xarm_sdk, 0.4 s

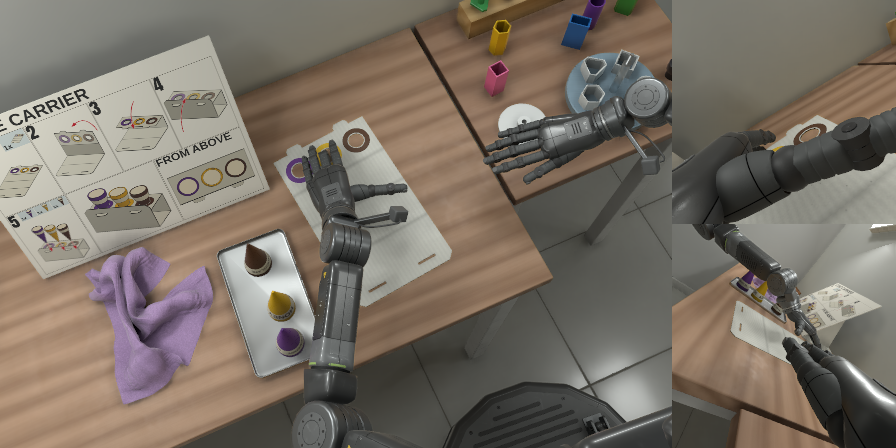R 544 -80 875, 5 33 -94, 15 93 33, 30, tips 56 104 74, 27 145 95, 5 153 102, -18 145 98, -40 120 88. L 664 254 813, 37 -17 -91, -93 -3 -37, 96, tips 122 -1 31, 23 -128 112, 3 -106 125, -16 -131 110, -34 -117 93. Base. Camera 99 365 2067, 37 -5 -93, -32 -95 -7
right.set_servo_cartesian([544.0, -79.6, 875.2, 160.7, 0.0, 171.1])
right.set_gripper_position(269)
right.move_thumb(55.9, 103.8, 74.5)
right.move_index(26.7, 145.1, 95.2)
right.move_middle(4.6, 153.2, 101.9)
right.move_ring(-17.7, 144.8, 97.5)
right.move_little(-39.5, 120.5, 88.3)
left.set_servo_cartesian([664.2, 254.5, 813.0, -157.8, -9.6, -92.0])
left.set_gripper_position(850)
left.move_thumb(122.1, -1.0, 31.5)
left.move_index(23.5, -127.6, 112.4)
left.move_middle(2.7, -105.5, 125.1)
left.move_ring(-15.6, -131.3, 109.6)
left.move_little(-34.1, -116.6, 92.8)
base.move(0.0, 0.0, 0.0)

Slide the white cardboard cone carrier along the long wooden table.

right.set_servo_cartesian([544.1, -79.6, 875.1, 160.7, -0.1, 171.1])
right.move_thumb(56.0, 103.7, 74.5)
right.move_index(26.6, 145.2, 95.2)
right.move_middle(4.6, 153.1, 101.7)
right.move_ring(-17.4, 144.6, 97.6)
right.move_little(-40.0, 122.8, 85.2)
left.set_servo_cartesian([613.6, 268.7, 812.0, -158.0, -9.6, -92.0])
left.move_thumb(121.9, -1.1, 31.1)
left.move_index(23.4, -127.0, 113.3)
left.move_middle(6.6, -104.1, 126.7)
left.move_ring(-15.4, -131.0, 109.7)
left.move_little(-34.1, -116.9, 93.2)
